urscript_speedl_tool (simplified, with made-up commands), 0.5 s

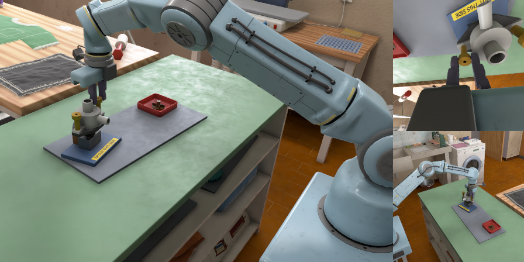R -209 449 880, 0 100 0, -50 0 -87, 21. Base. Camera 586, 4 52 85, 100 -9 0

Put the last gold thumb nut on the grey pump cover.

speedl(in_tool([0.012, 0.003, 0.000, 0.00, -0.01, 1.14]), a=5)
rq_move(200)
set_base([0.000, 0.000, 0.000])
